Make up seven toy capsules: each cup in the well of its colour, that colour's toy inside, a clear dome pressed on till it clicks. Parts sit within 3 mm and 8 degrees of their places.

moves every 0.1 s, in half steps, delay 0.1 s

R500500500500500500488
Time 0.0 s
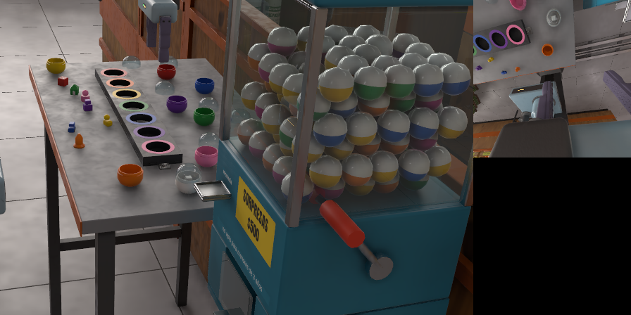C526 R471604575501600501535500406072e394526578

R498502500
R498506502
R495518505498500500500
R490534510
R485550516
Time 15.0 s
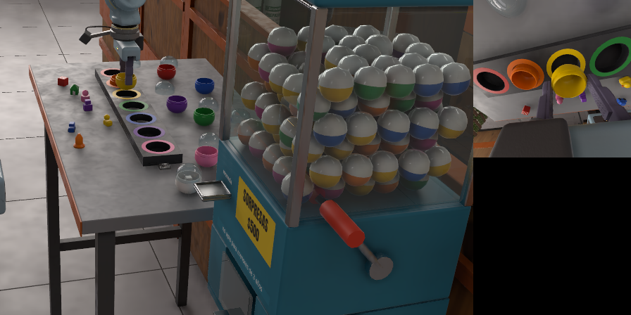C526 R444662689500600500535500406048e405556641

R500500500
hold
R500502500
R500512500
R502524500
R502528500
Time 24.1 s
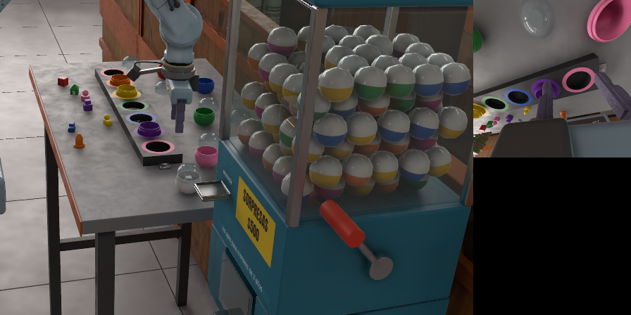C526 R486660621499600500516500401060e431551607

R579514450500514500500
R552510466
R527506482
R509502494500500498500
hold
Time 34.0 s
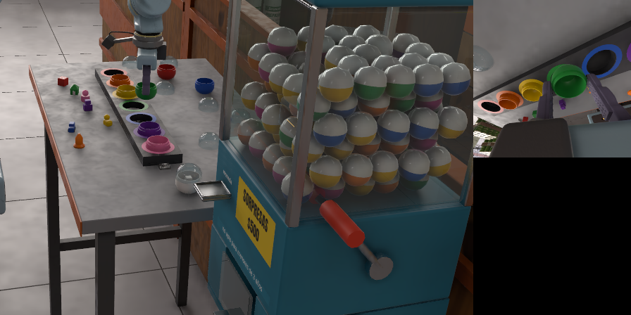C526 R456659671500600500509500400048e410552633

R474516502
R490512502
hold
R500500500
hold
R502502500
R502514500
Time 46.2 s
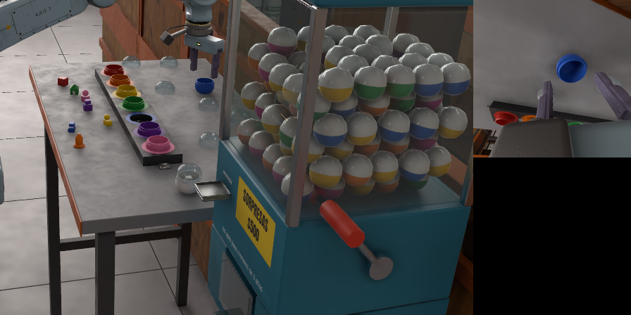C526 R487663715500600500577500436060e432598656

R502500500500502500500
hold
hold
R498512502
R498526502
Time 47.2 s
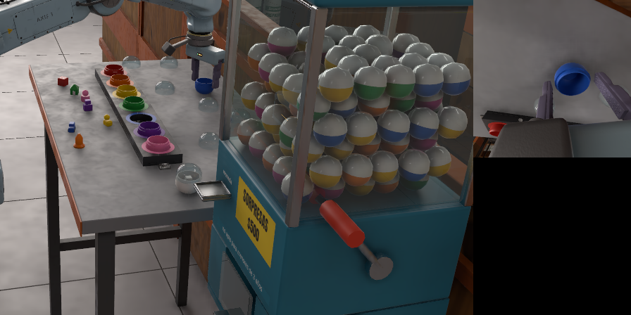C526 R487670715500600500577500436060e433602657

hold
hold
R500500500500500500486
hold
hold
hold
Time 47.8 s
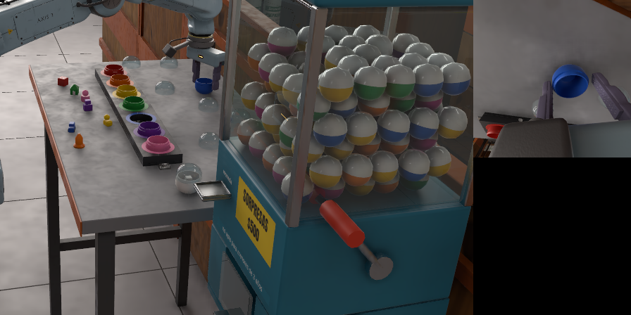C526 R488671714500600500577500436051e433602657

hold
hold
R498488498
R494474491
R486454472
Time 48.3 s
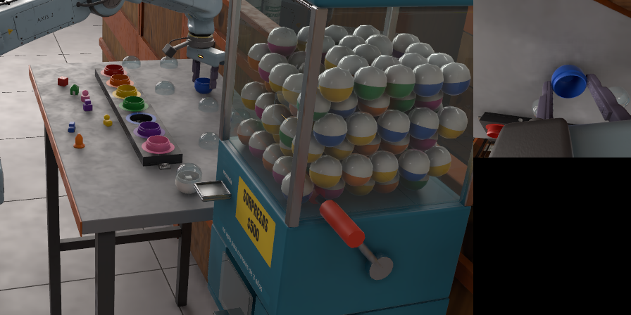C526 R487669714500600500577500436048e432599656

R475440452
R468448438
R464468428
R461486427
R455494416500498500500
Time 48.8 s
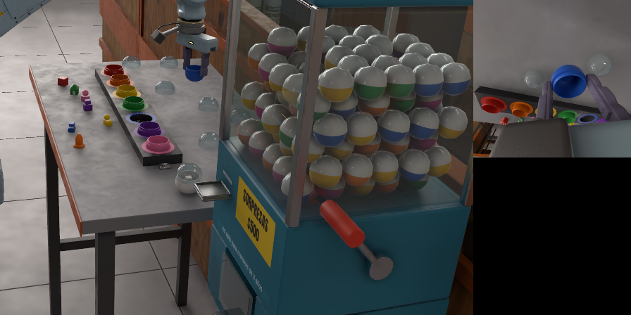C526 R480658699500600500576500435048e426571645

R448498405
R444498398
R444500396
R446500393
R446502395
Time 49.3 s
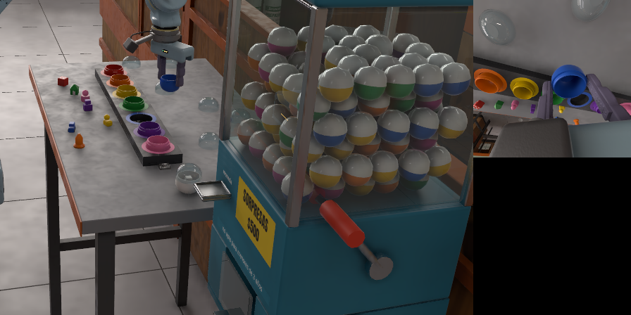C526 R466657672501600501577500436048e419551629

R449508407
R456514420
R472520447
R485522469
R496514491
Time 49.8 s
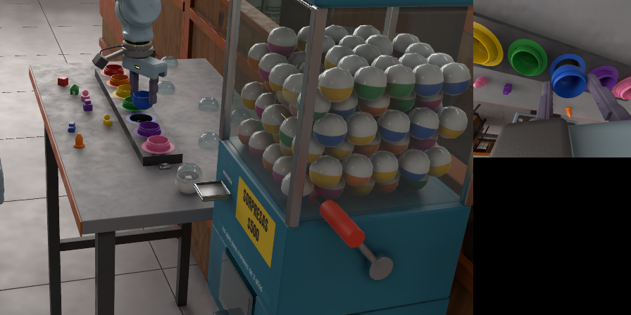C526 R455661652500600500577500436048e416545621

hold
R500500500
hold
R500502500
R502512500
R504524499
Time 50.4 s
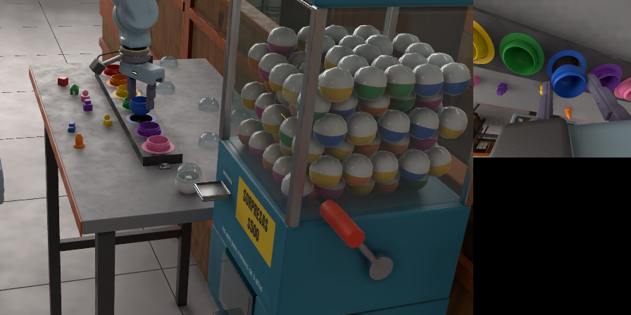C526 R455663651500600500577500436048e417545622

R502528498
R500526500
R498520500
R500514502500500500508
R500508500
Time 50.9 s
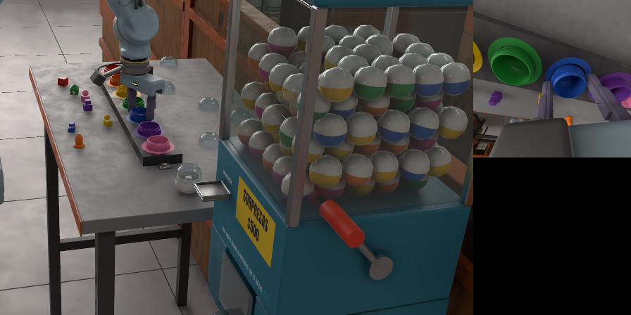C526 R455669651500600500577500436048e420549624

hold
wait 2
R498498502
R495498503
hold
hold
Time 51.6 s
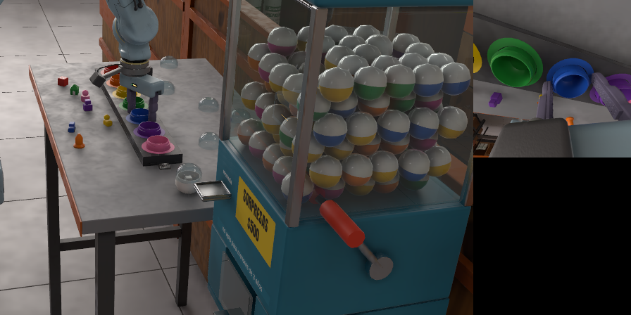C526 R454669651500600500577500436056e420549624

hold
R500488502
R500476502
R498468498
R491468496500502500500
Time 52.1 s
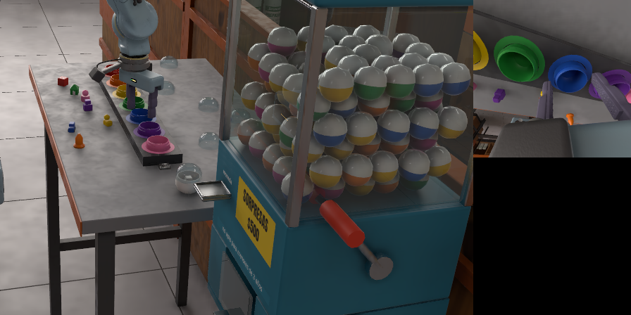C526 R454665651500600500577500436056e417547623

R474480492500504500500
R452494488500508500472
R431500483500512500500
R417500477500514500500
R406500474500514500500
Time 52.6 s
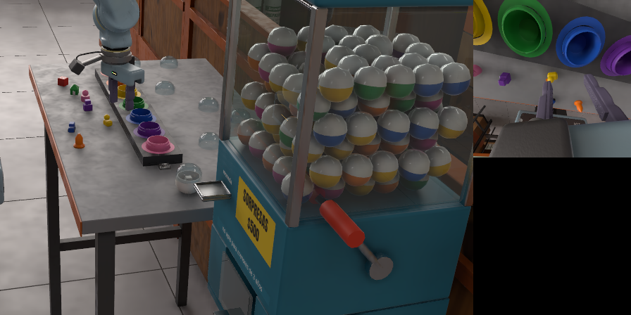C526 R442662648500600500572500430039e411542621

R406500474500514500500
R419504477500510500500
R430508481498506502500
R454506488498504502500
R476504493
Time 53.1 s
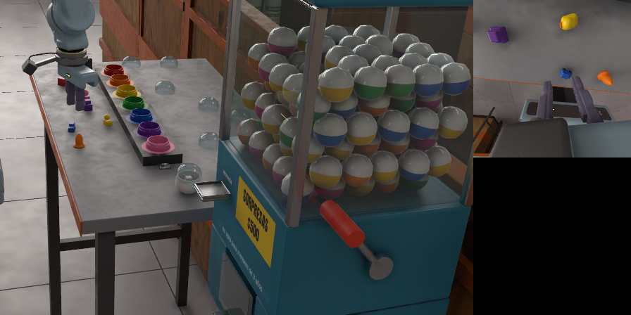C526 R420663642500600500564500423028e399536621

R491504498
R498502498
hold
hold
R500500500500494500494
R500500500500488500500
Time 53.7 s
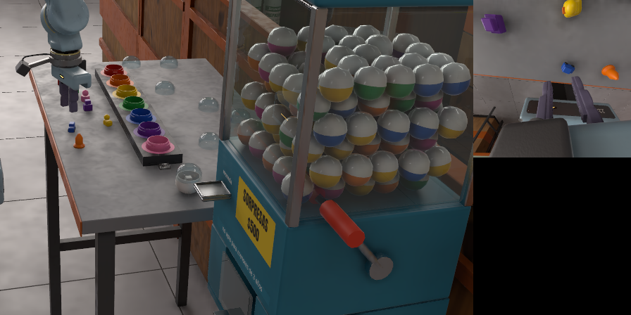C526 R419664642500600500565500424028e399536621

R501500496500474500500
R502500491500460500500
R504500489500450500500
R504500489500444500500
R503500487502442500500
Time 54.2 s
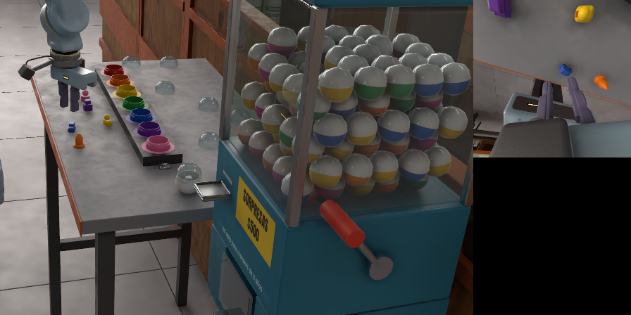C526 R419664640500600500586500450022e401536618

R503500487502444500500
R503500487500444500500
R504500489500448500500
R502500489500458500500
R502500489500470500500
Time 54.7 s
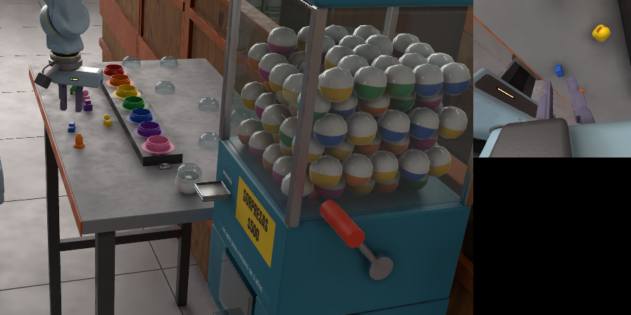C526 R420664636500600500600500499022e404536614

R501500494500486500500
R502500498500496500500
hold
hold
R500510500500502500500
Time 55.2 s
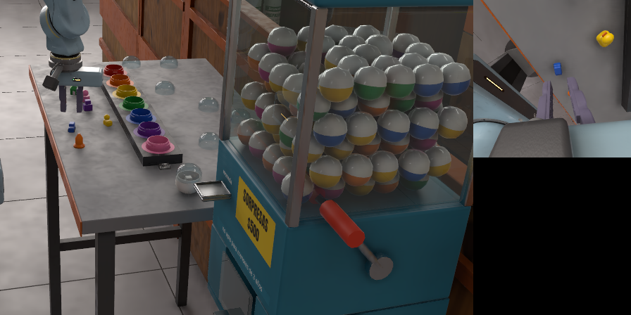C526 R420664635500600500600500509022e405536613

R500522500
R500526500500502500500
R500526500
R500524498
R500520500
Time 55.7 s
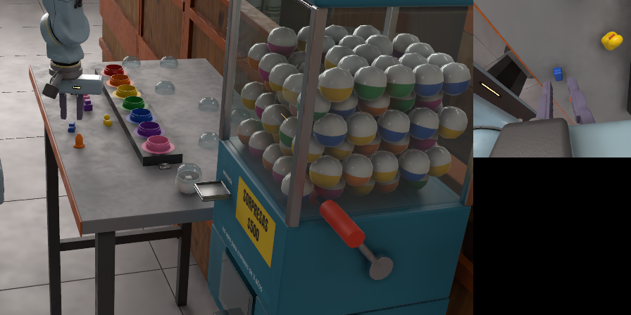C526 R420670635500600500600500508022e409540619

R504514499
R508510500
R506506501
hold
hold
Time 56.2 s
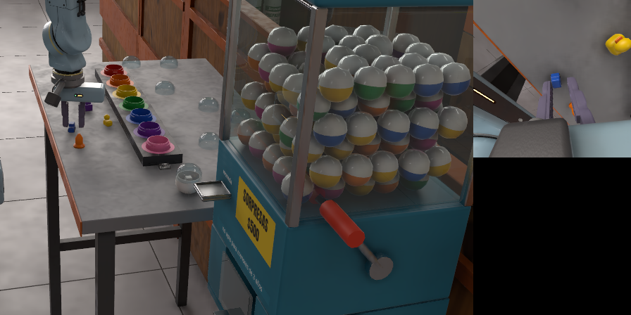C526 R421673635500600500600500508022e411542621

R500500500500500500488
hold
hold
hold
R500500500500500500497
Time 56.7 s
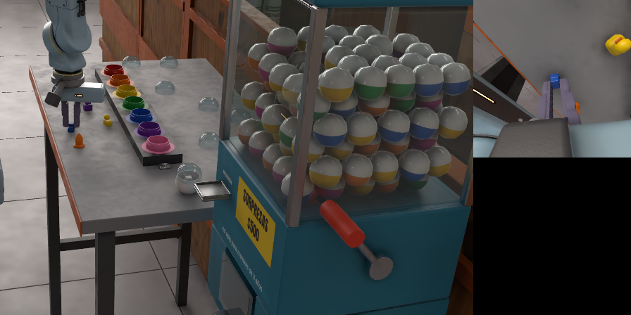C526 R421673635500600500600500508011e411542621

hold
hold
hold
R502488502500502500500
R509474504500506500500
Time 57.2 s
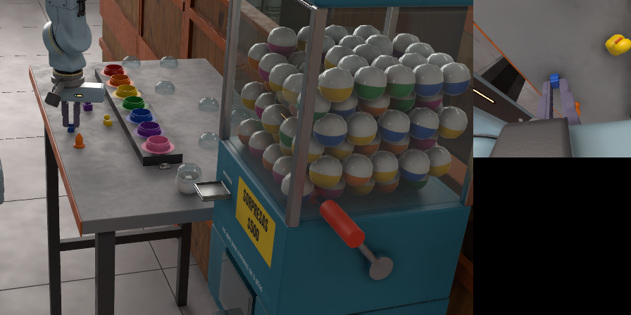C526 R421672635500600500600500507011e410541621

R528454508500520500500
R551444515500534500500
R573456525500546500500
R589480531500552500500
R600496533500556500500
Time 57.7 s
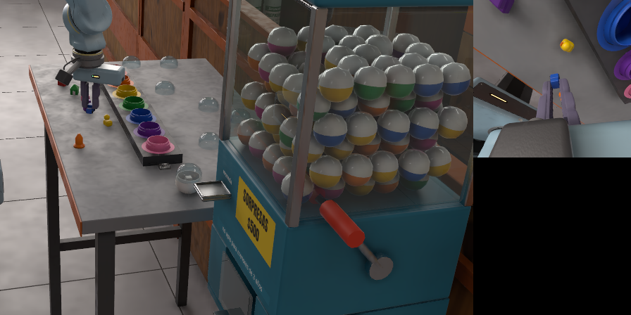C526 R436661640500600500597500475011e410538612

R597500532500554500500
R587500530500544500500
R571500525500528500500
R547500516500514500500
R524500507
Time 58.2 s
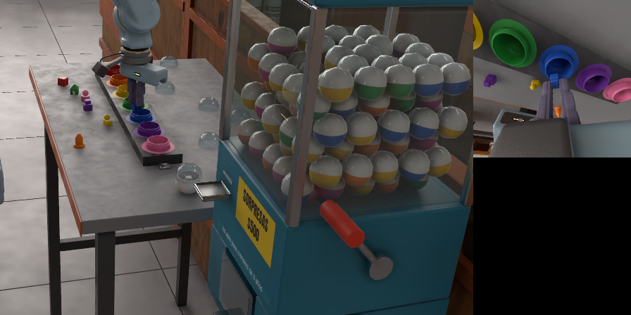C526 R457661647499600500582501443011e419545616

R509500502
R502500502500500498500
hold
hold
R498512500
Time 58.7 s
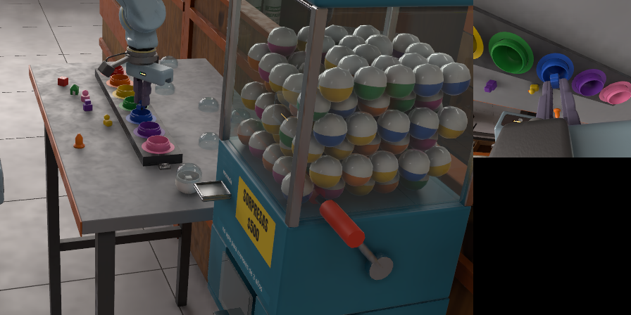C526 R459661648500600500582500443011e419545617

R498524500
R498528500
R500526498
R500524498
R500522500
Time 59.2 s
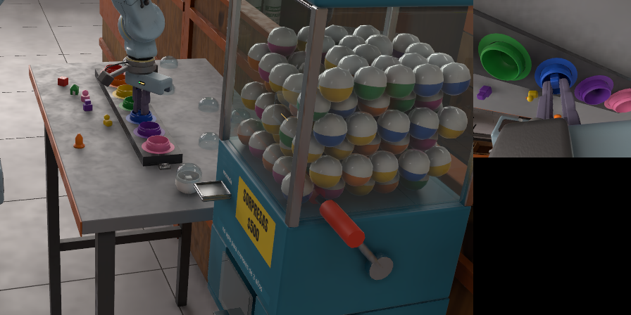C526 R458668648500600500582500443011e423549619

R500514500
R498510500
hold
R500502500500500500503
hold
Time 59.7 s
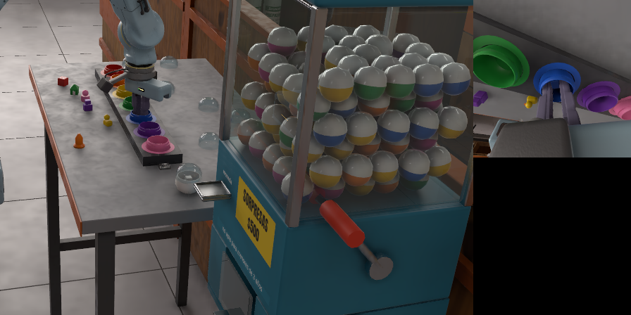C526 R458670648500600500582500443011e424550620

hold
hold
R498498502
hold
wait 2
R500488500
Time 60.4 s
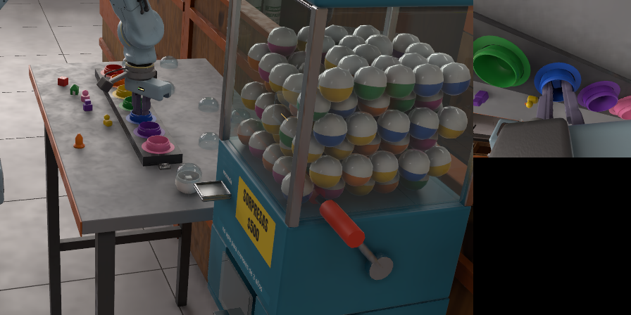C526 R458670648500600500582500443014e424550620

R500476500
R498460498500506500500
R498454498500514500500
R492468500500530500500
R488488501500546502509
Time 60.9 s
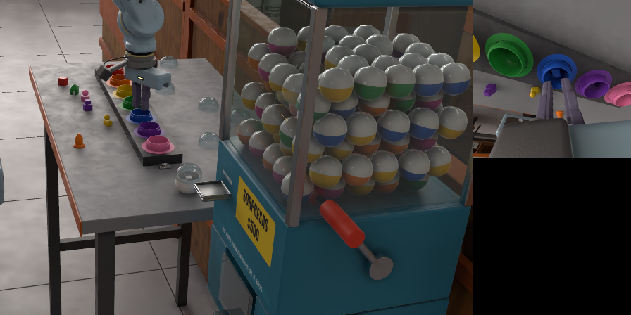C526 R458661648501600500578500437014e418545618

R486498501500556502500
R485500499500562500500
R484500500500564500500e473496526
R482500500498566500500e471496527
R482500500498564500500e474496522
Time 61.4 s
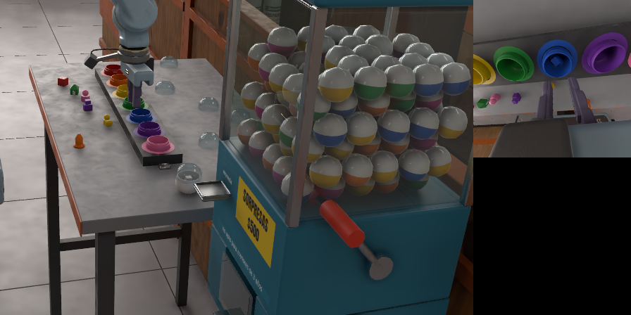C526 R453661648500600500532500405023e412543623

R482502500500566500500
R482500500500566500500
R482500500500564500500
R484500500500564500500
R484502500500566500500
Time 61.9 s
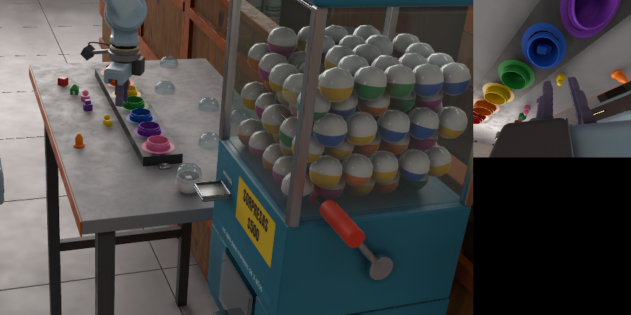C526 R448661648500600500472500404023e406543628

R482504500498564500500
R482508500498560500500
R484512500500548500500
R487512499500534500500
R494510499500516500500
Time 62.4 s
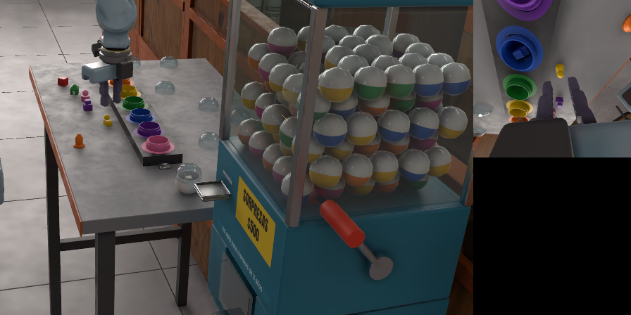C526 R444662648500600500429500430023e402543633

R496506499500506500500
R498502498
hold
hold
hold
R500512502
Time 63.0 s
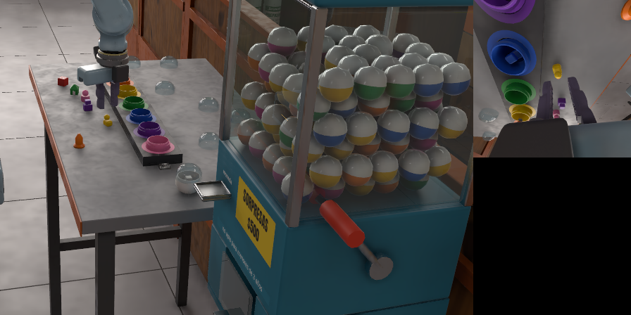C526 R443664648500600500424500435023e401544634

R500526502500498500500
R500532502
R500526500
R497518497
R495514495
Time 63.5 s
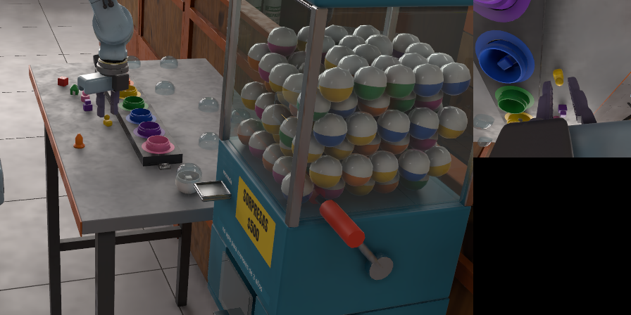C526 R443670648500600500424500435023e406547636

hold
R498502500
hold
R500500500500500500487
hold
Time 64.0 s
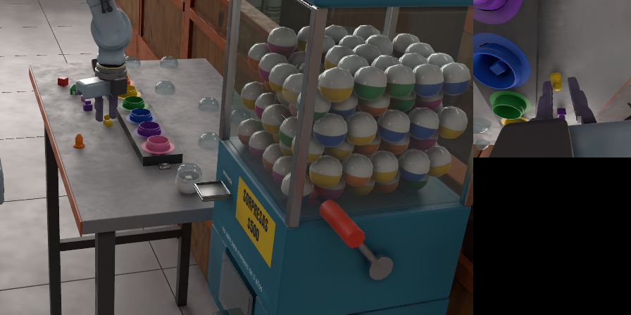C526 R442671647500600500424500435023e406548636

hold
R500500500500500500497
hold
R500500500500500500497
hold
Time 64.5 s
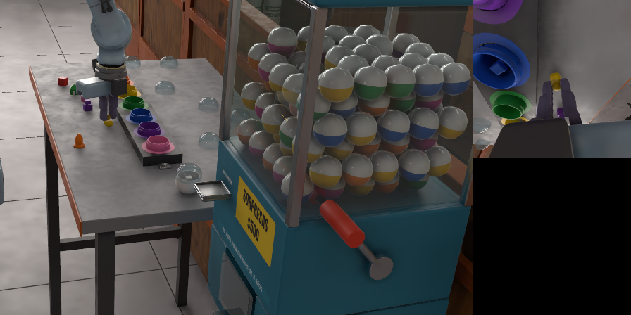C526 R442671647500600500424500435012e406548636

hold
R500488500
R501474504500498500500
R502454520500488500500
R507440539500476500500
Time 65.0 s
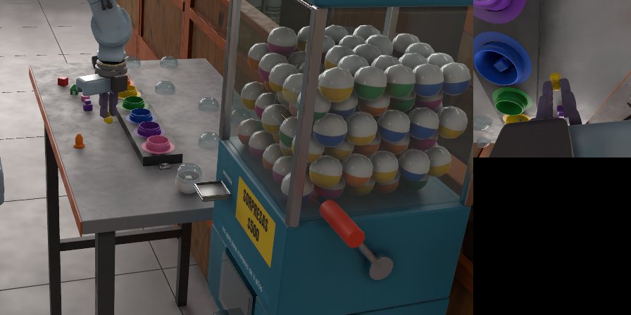C526 R442667648500600500425500433012e402545635

R508450566500462500500
R513472587500452500500
R514492599500448500500
R512498600500450500500
R512504592500460500500
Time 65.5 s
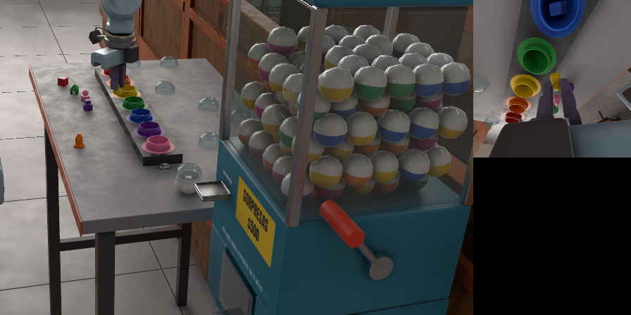C526 R445658669500600500457500410012e400547641

R512508579500472500500
R507508550502486500500
R502506526
hold
R500500502500500500500
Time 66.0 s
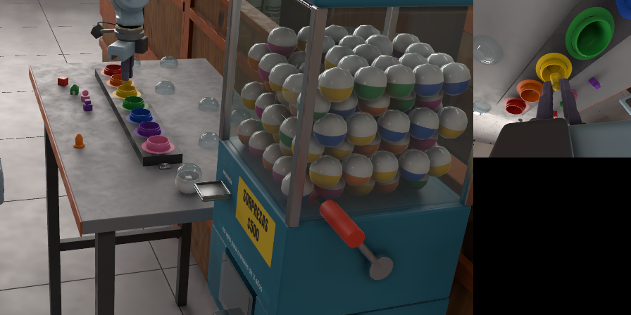C526 R447660684500600500474500403012e401553646

hold
R500500500
R500502500
R498512500
R498522500
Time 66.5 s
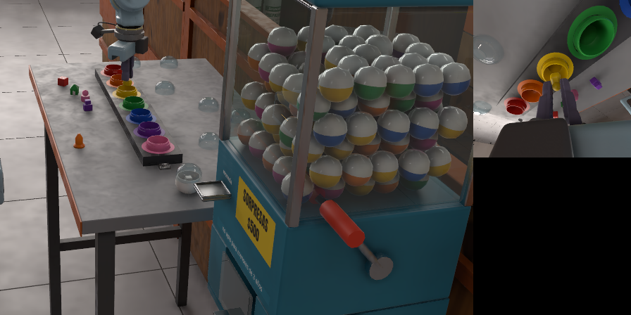C526 R447661684500600500474500403012e402553647

R500528502
R500526500
R500524500
R500520500
R500516500
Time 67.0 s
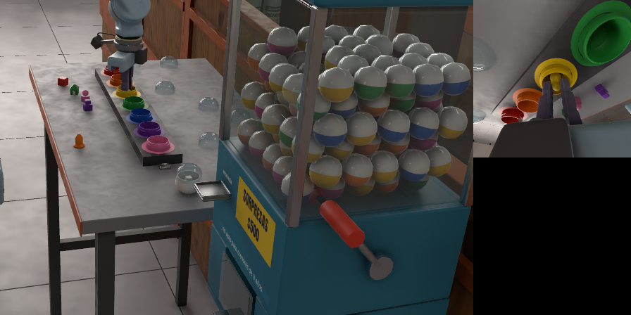C526 R447667684500600500474500403012e403556649

R500510500
hold
R502500502500500500503
hold
R500500500
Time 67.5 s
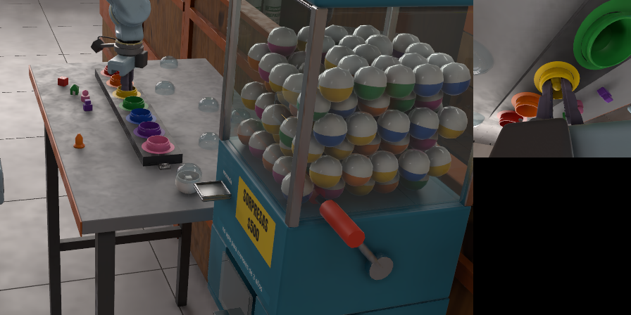C526 R447669685500600500474500403015e404558650

hold
hold
R500500502
hold
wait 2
R500488500
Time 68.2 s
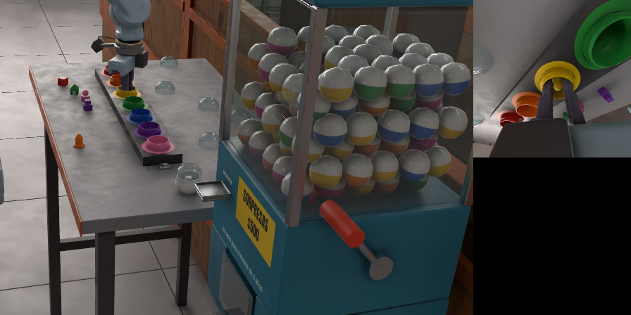C526 R447669685500600500474500403015e404558650

R500476500
R500472500
R496480499
R481490498500494500500
R461496498500488500510
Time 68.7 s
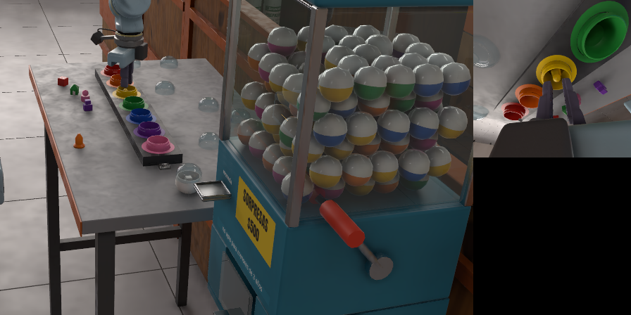C526 R446664685500600500474500403015e402555648

R434498498500482500500
R417500496500480500500
R413500497500482500500
R424500498500488500500
R451500499500494500500
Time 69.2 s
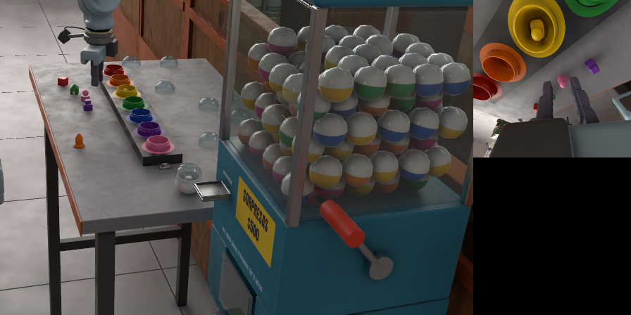C526 R426664684500600500490500400025e392548646

R475500497
R492500500
hold
hold
hold
R500512500
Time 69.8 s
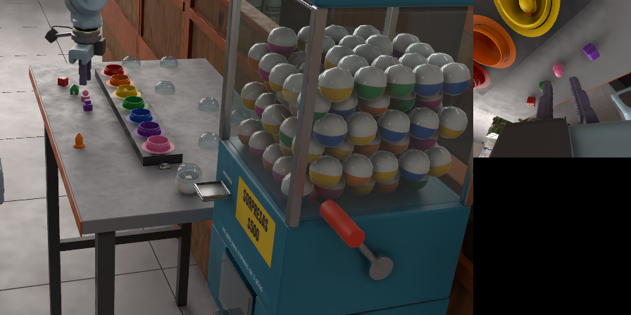C526 R422663684500600500491500400025e390548646

R500524500
R500528500
R500524500
R499518496
R498512492
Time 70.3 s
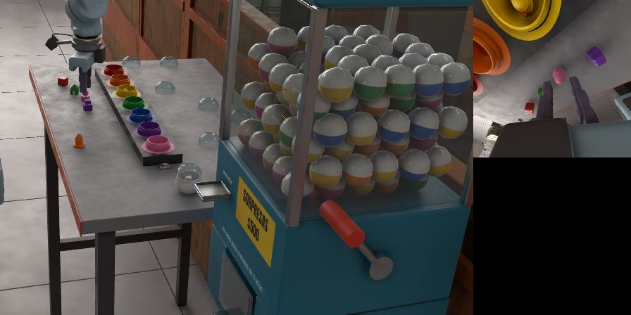C526 R422669684500600500491500400025e392551649

R499506494
hold
hold
R500500500500500500488
hold
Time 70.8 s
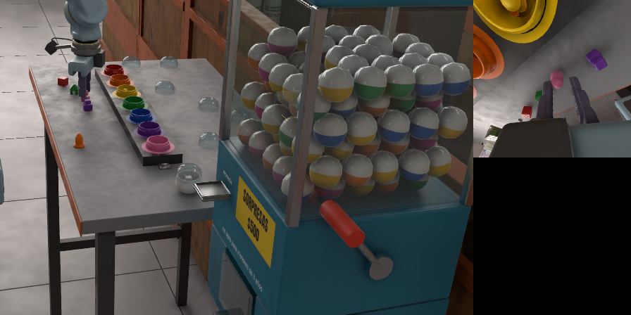C526 R422670683500600500491500400025e392551649

hold
hold
R500500500500500500497
hold
hold
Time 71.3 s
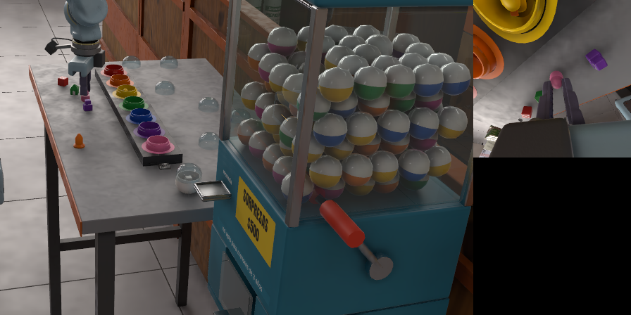C526 R422671683500600500491500400014e392551649

R503488497
R508474490
R520452471
R534440449
R553448427
